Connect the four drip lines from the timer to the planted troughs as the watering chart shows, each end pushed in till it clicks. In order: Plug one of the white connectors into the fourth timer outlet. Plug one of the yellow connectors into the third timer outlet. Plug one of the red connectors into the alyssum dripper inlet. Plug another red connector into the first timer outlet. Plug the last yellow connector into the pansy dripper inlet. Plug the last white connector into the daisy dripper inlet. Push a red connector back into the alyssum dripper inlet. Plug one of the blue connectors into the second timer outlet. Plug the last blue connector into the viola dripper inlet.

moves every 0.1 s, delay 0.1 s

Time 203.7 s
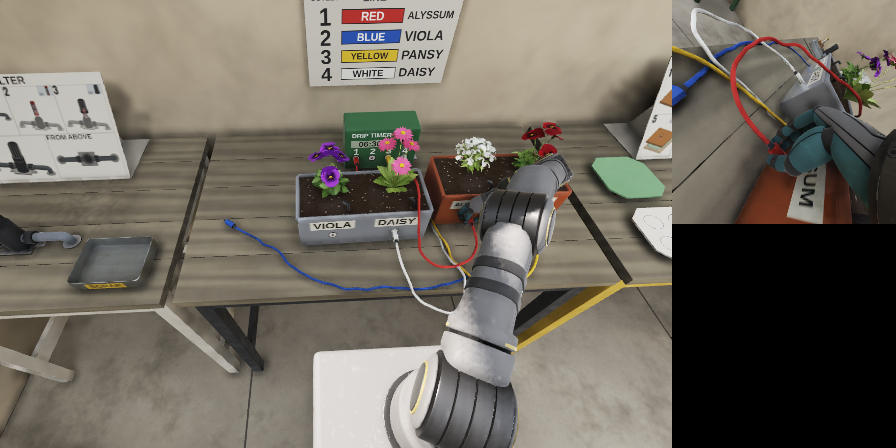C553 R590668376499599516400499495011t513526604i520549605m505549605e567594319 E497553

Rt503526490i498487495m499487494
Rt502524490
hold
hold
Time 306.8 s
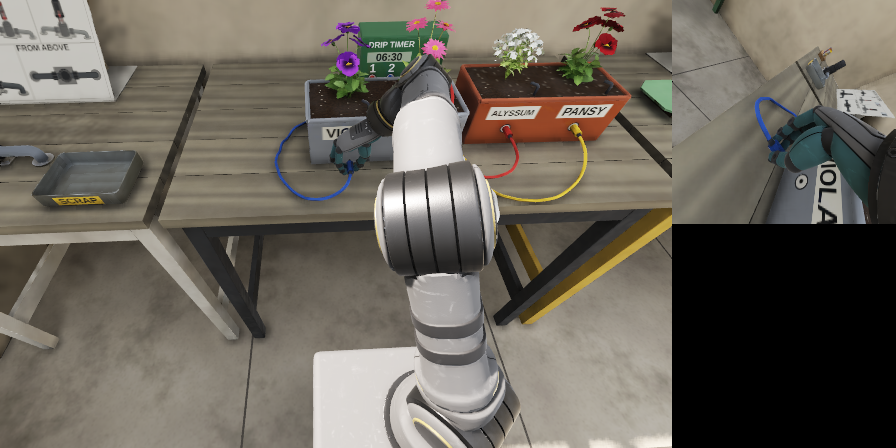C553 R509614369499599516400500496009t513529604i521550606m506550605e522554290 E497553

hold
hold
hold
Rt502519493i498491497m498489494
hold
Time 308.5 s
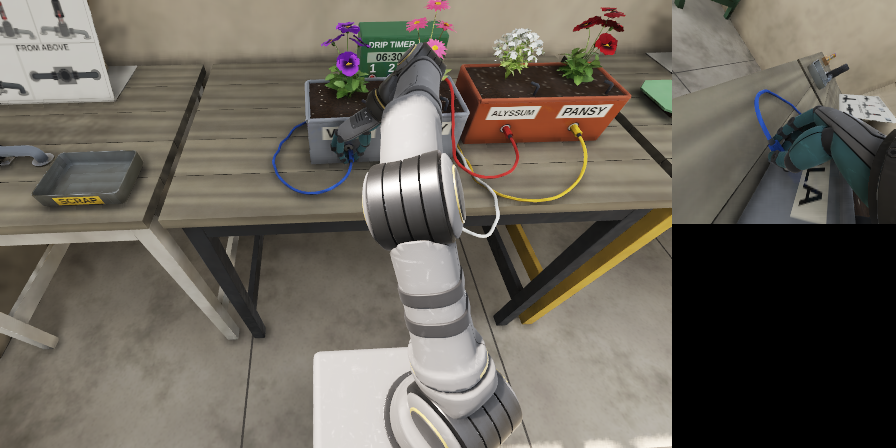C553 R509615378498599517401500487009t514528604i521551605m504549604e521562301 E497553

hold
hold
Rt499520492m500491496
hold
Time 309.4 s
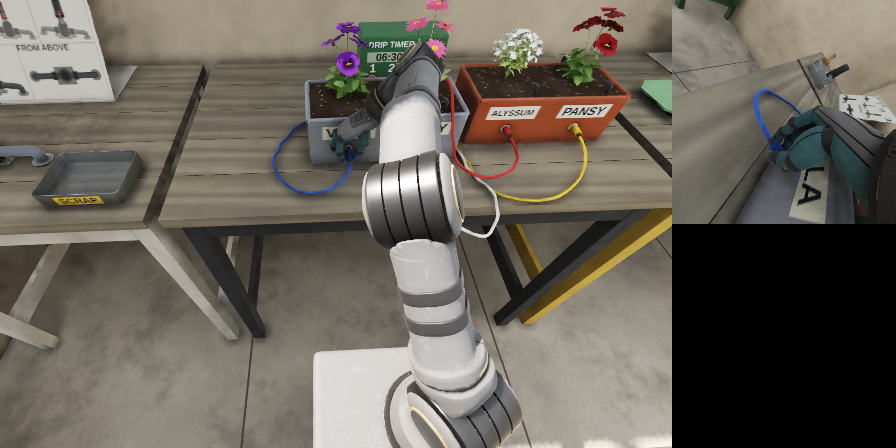C553 R509615378498599517401500487009t513529604i521551605m505550604e520561300 E497553

R502498500
R502498502
R501499504
R500499504
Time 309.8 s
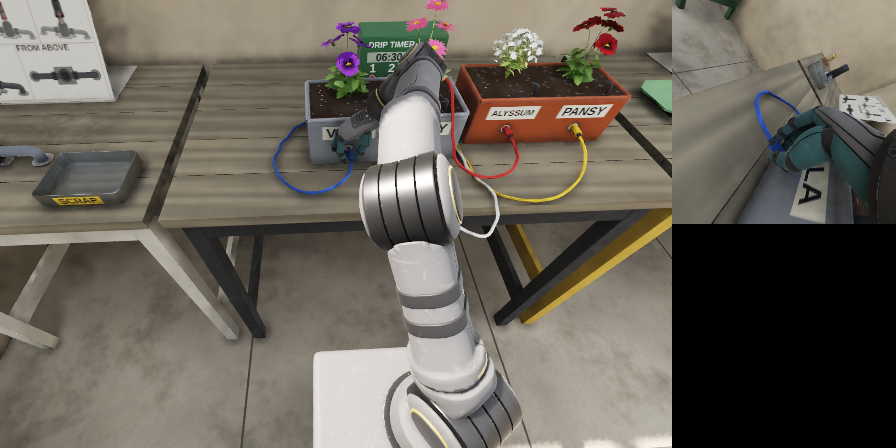C553 R510614378498599517401500487009t513529604i521551605m505550605e520562301 E497553

hold
hold
R501500502
Rt499520492
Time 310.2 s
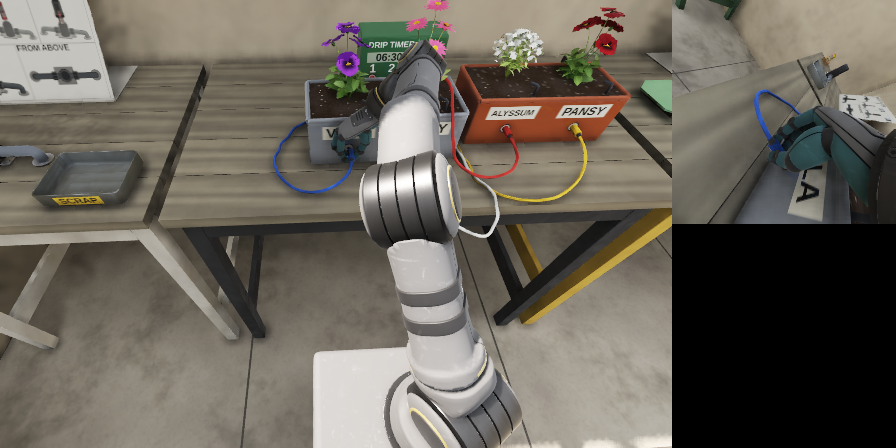C553 R510614379498599516401500487009t513529604i521551605m505550605e520562302 E497553

hold
hold
hold
R501500499
R500500497
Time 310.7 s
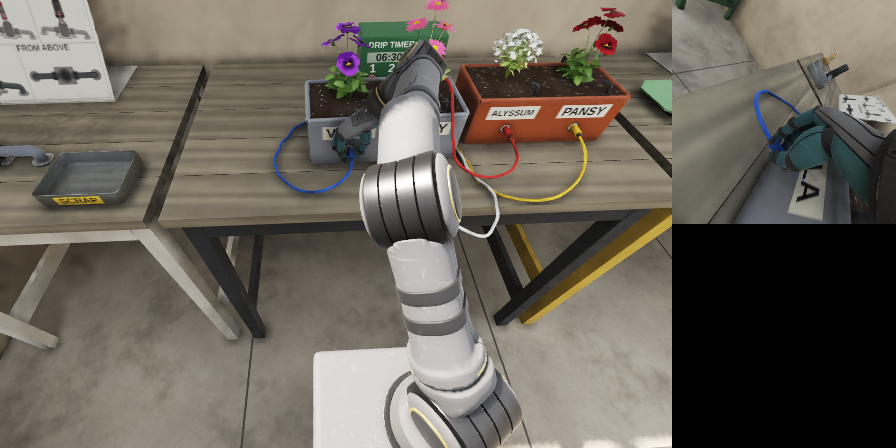C553 R510614379498599516401500487009t513529604i521551605m505550605e520562301 E497553

R499502496
R498503497
R498503500
R499502502
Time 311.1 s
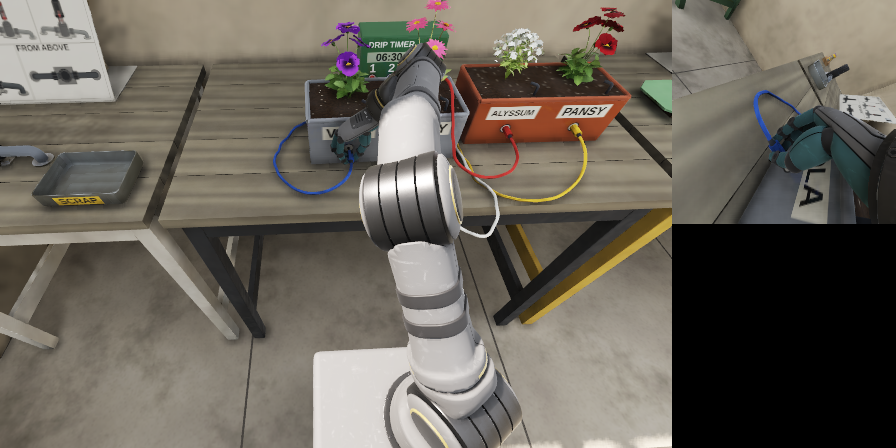C553 R509615378498599517401500487009t512529604i521551605m505550605e520561300 E497553

R500501504
R500500504
hold
hold
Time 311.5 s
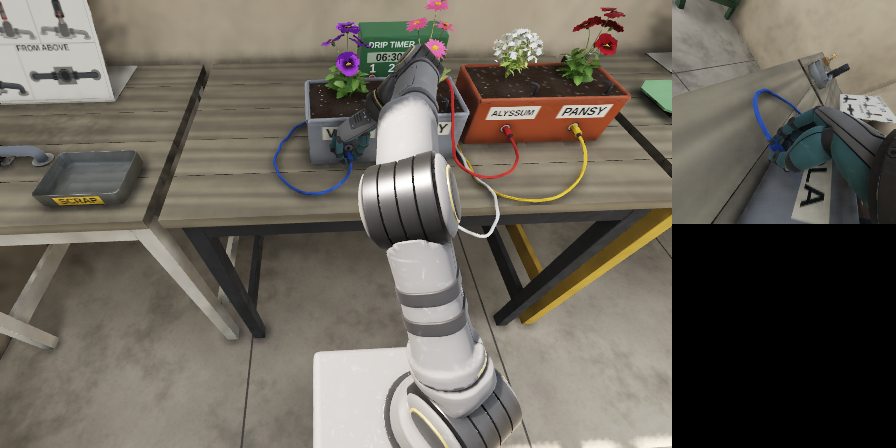C553 R509615379498599516401500487009t513529604i521551605m505550605e520562301 E497553

hold
R501500498
R501500495
R501500491
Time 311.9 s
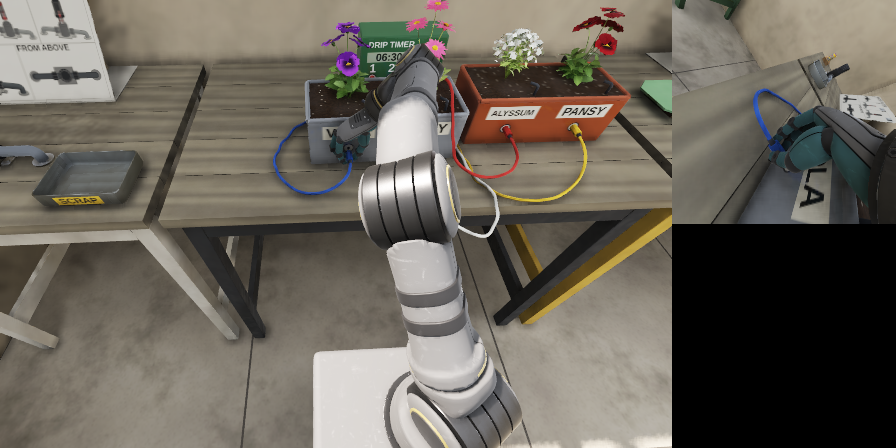C553 R509615378498599517401500487009t512529604i521551605m505550605e520562301 E497553

R501499490
R501499492
hold
hold
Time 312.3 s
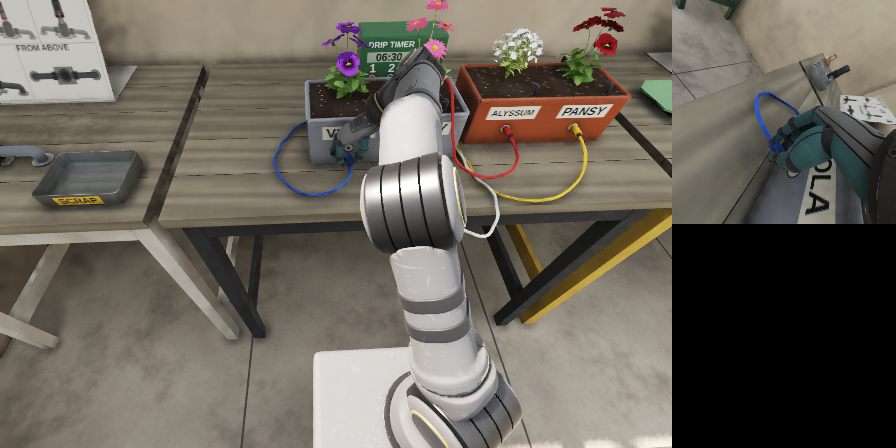C553 R509615376498599517401500487009t512529604i521551605m505550605e520560298 E497553

R501500499
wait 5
R500500500
hold
hold
R500498503
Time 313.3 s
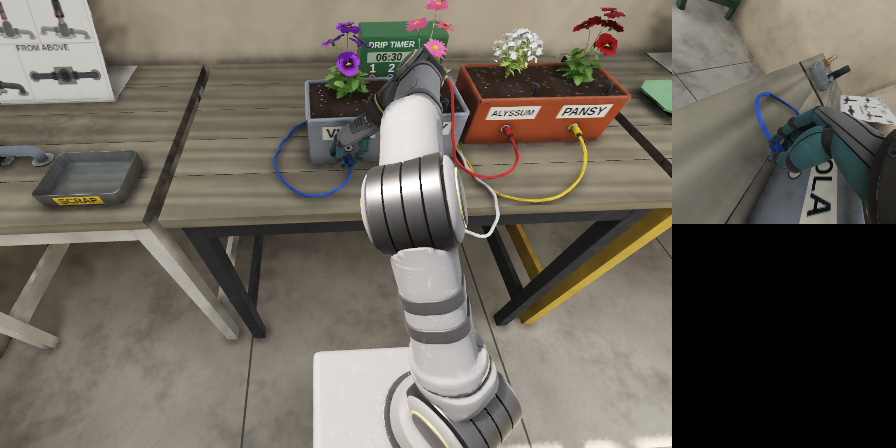C553 R509615375498599517401500487009t512529604i521551605m505550605e520560298 E497553

R500496506
R500496507
R501497507
R501499506
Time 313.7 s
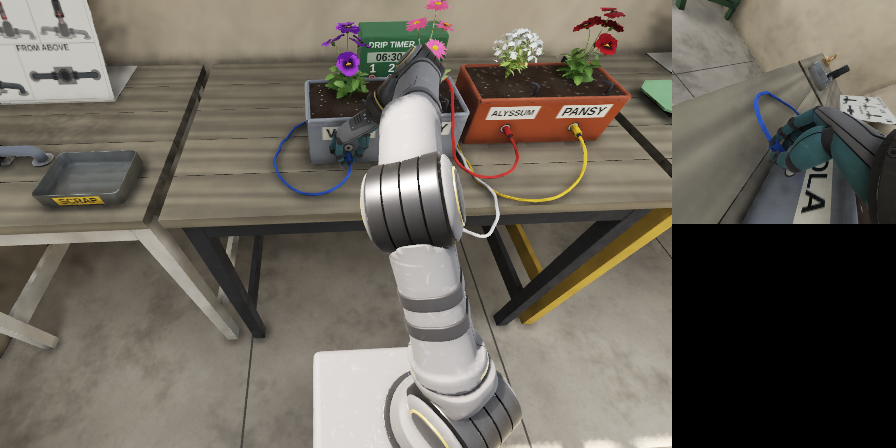C553 R509614377498599517401500487009t512529604i521550605m505550605e520561299 E497553

R501499506
R500500505
R500500504
R500500503i497489496
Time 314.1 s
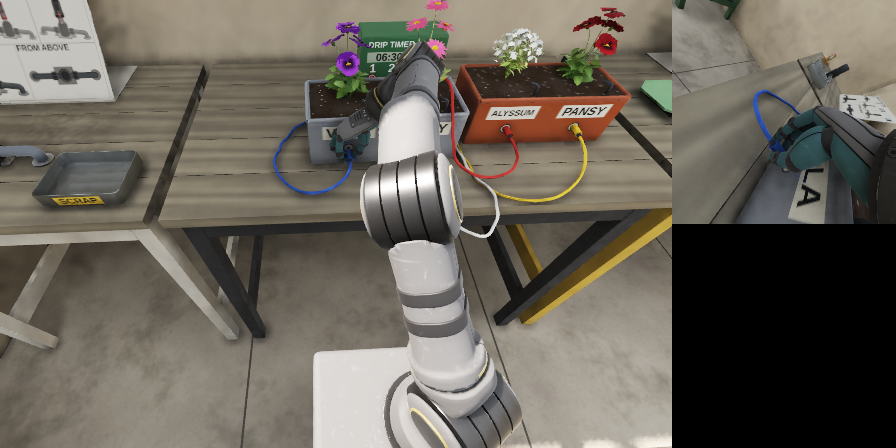C553 R509614379498599517401500487009t512529604i521551605m505550605e520562301 E497553

hold
hold
hold
R500499502
R500499503
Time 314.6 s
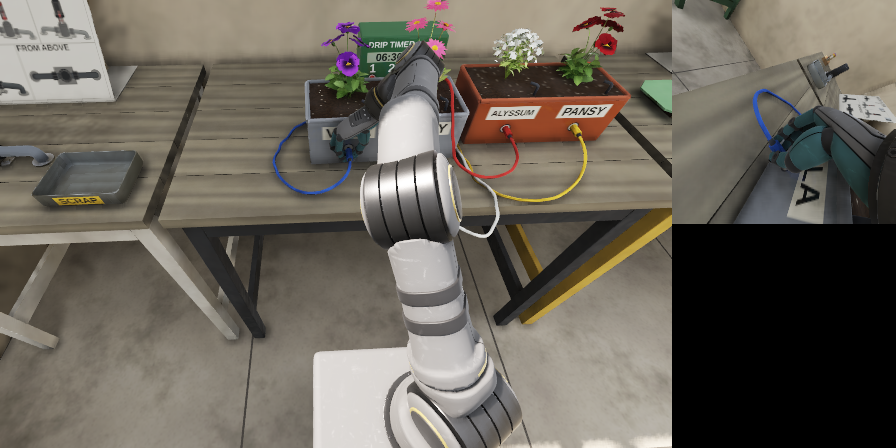C553 R509614379498599517401500487009t512529604i520551605m505550605e520562301 E497553

hold
R500500503
hold
hold
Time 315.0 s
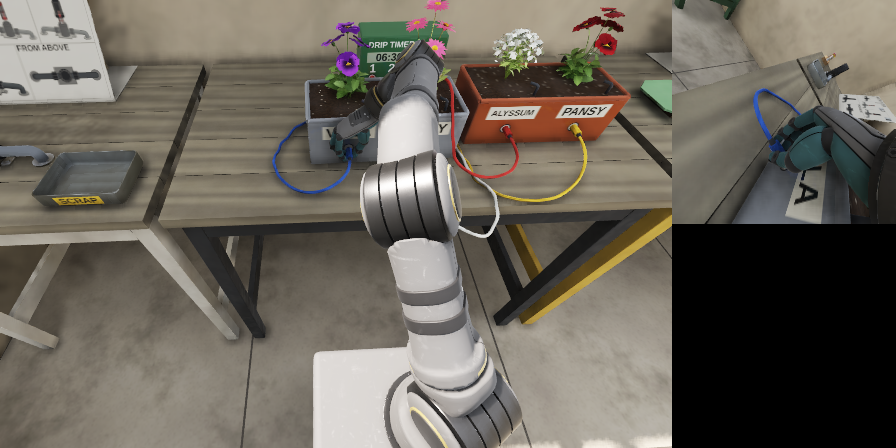C553 R509614380498599517401500487009t513529604i520551605m505550605e520562302 E497553

hold
R501500504t500523490i498487495m500488494
R500500507t500525489i498486495m500487494
R500500510t500526488i498486494
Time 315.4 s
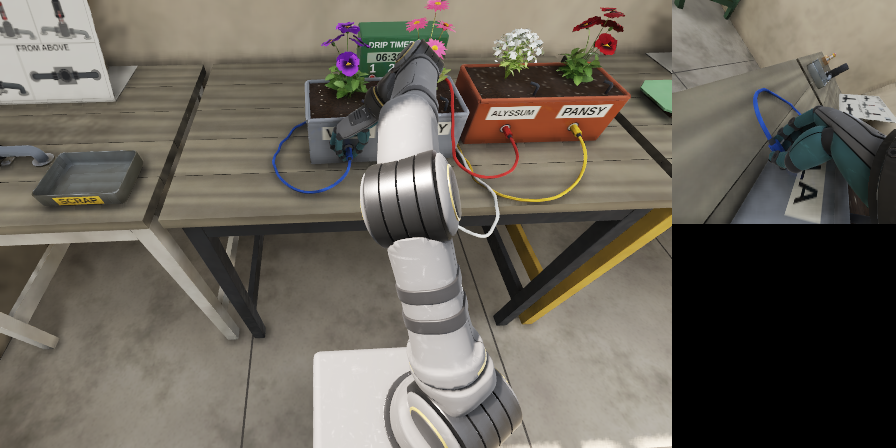C553 R509614380498599516401500487009t513529604i520551605m506550604e520563303 E497553

R500500511
Rm498488494
hold
hold
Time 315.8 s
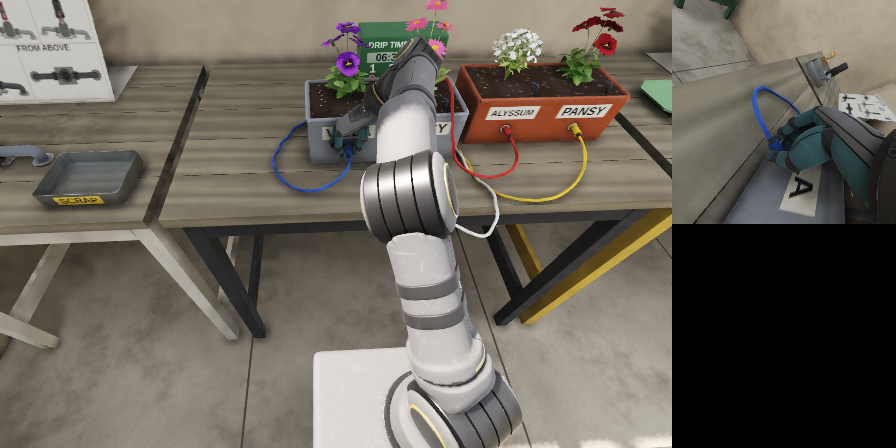C553 R508614382498599516401500487009t514529604i521551605m506550605e521564305 E497553

hold
R501500501t498520492i497489496m498490496
R501500499t499507498i499496499m499497499
R501500498t500499500i500501500m501500500
Rt500499500m501501500
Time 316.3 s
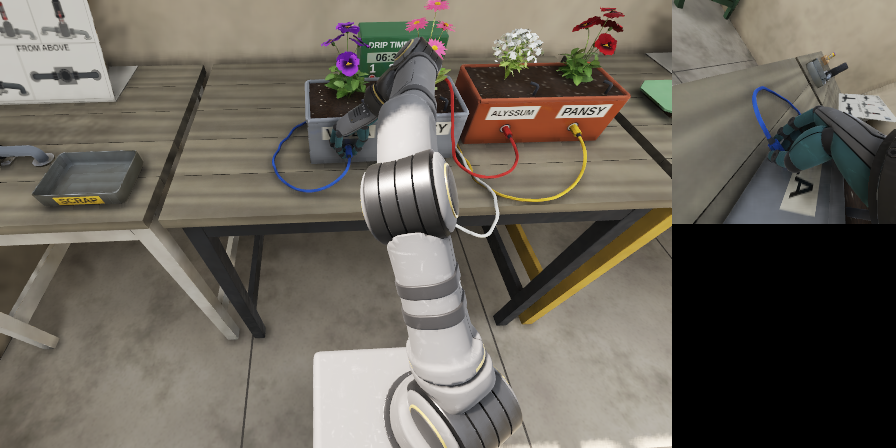C553 R509614382498599517401500487010t514528605i521551606m506551605e521564304 E497553

Rt500499500i500502500m501502500
R501498499t500498500i500502500m500502500
R501488494500501500500t500494500i500506500m500506500
R500475488500502500500m499506500e499489486
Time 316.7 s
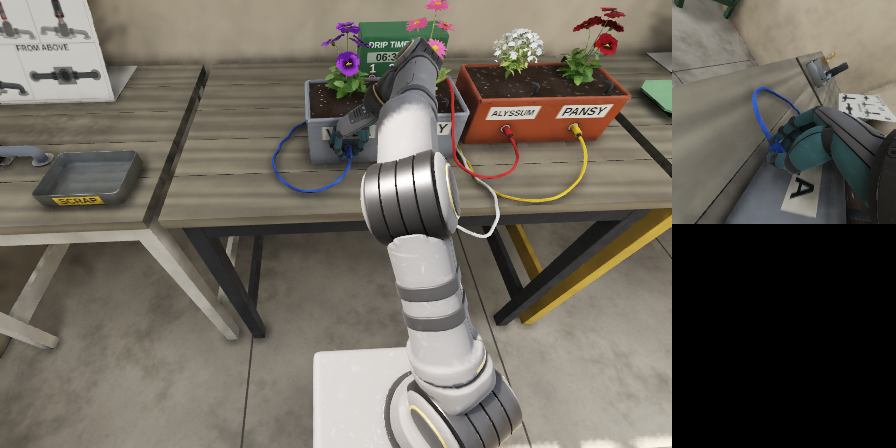C553 R509613380498599517401500487020t514523605i521556606m507555605e521563303 E497553

R499460479499506500500t499496500i499503500m499504500
R498449473498509500500
R497442470497513500500
R495437472497515500500
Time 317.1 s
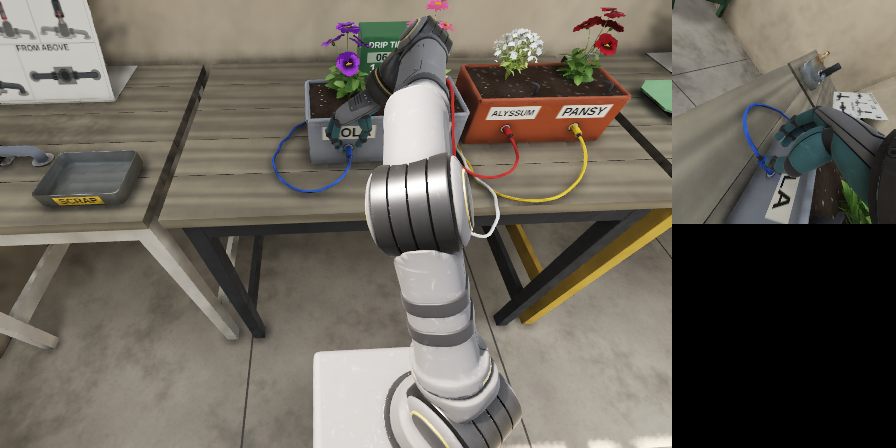C553 R508597372500599515400500497025t513521605i520558606m506558605e522556294 E497553

R493435478496516501500
R490433485495517501500e504493487
R489432490494517501500e500499499
R487433493494516501500e499504508
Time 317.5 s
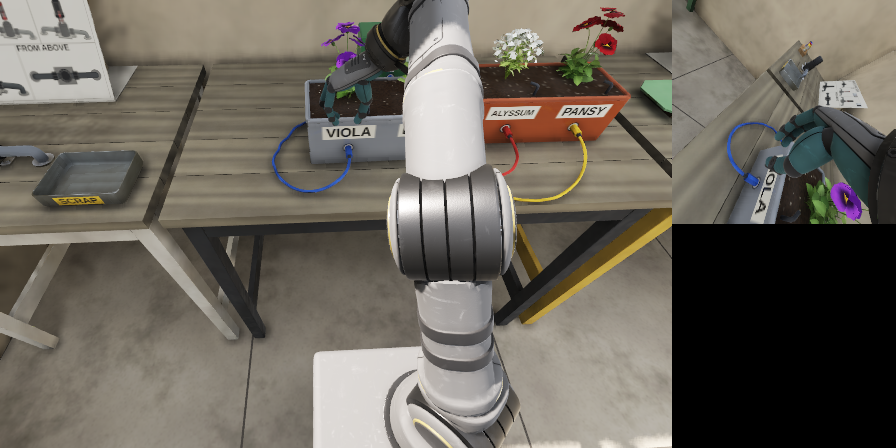C553 R505579368502599511401500513025t513521605i520558606m506558605e524552287 E497553

R488437494495515501500e501507515
R490445495495513501500e503510521
R492455496496511501500e505511523
R493466497497508501500e507511523
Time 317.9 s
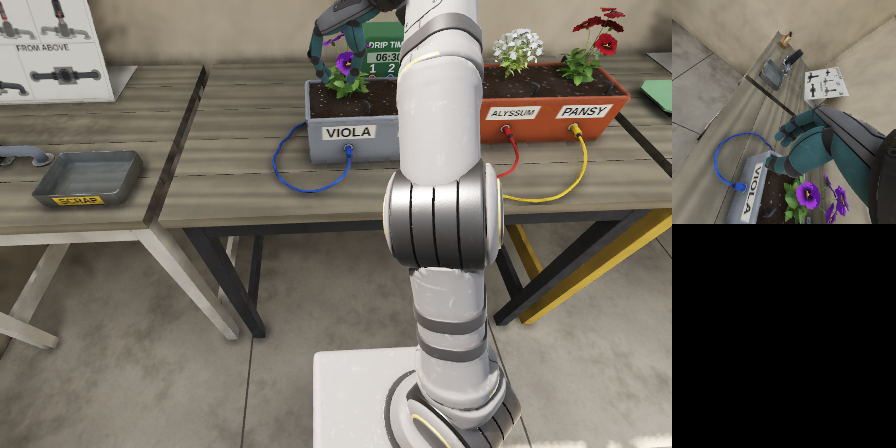C553 R502560366502600506404500529025t513521605i520558606m506558605e524555293 E497553

R496479498498505501500e507508517
hold
hold
hold
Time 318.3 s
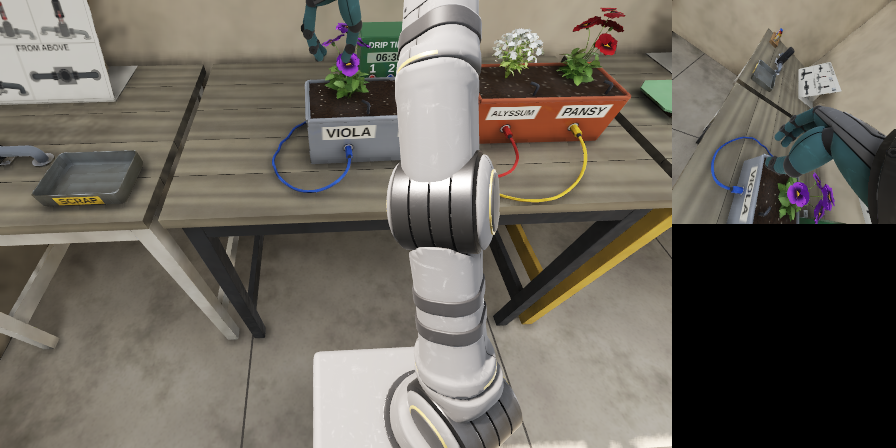C553 R500555365502600504406500533025t513521605i520558606m506558605e526557297 E497553

hold
hold
hold
hold
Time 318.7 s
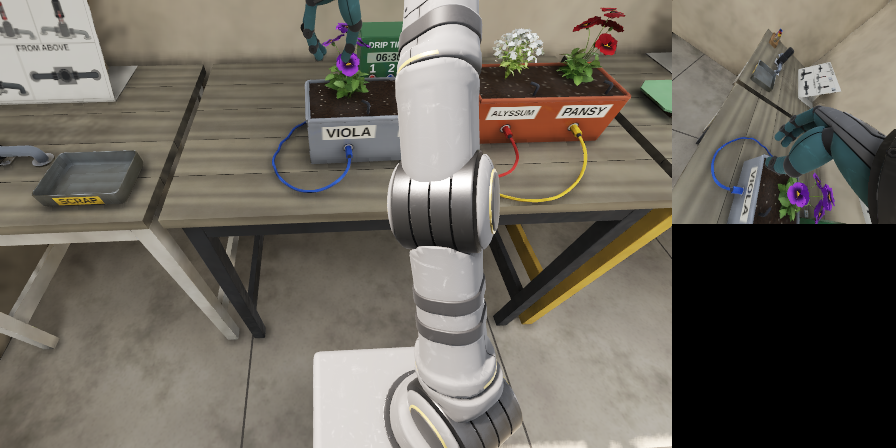C553 R500555365501600504406500533025t513521605i520558606m506558605e526557297 E497553

hold
hold
hold
hold
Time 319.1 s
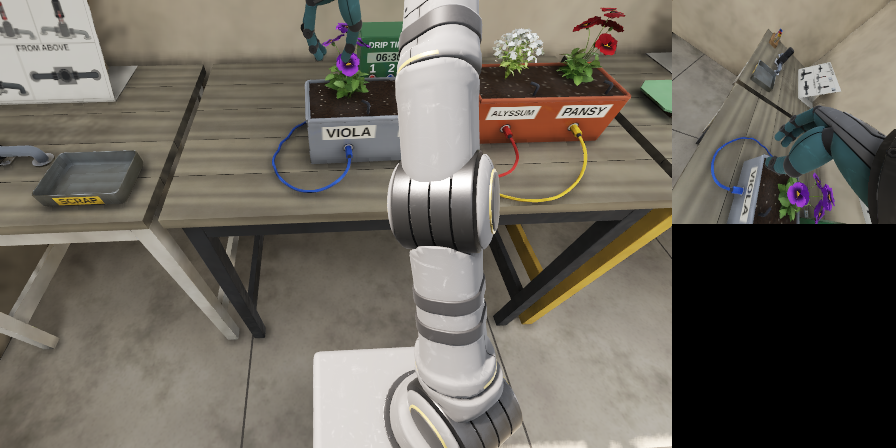C553 R500555365501600504406500533025t513521605i520558606m506558605e526557297 E497553

done
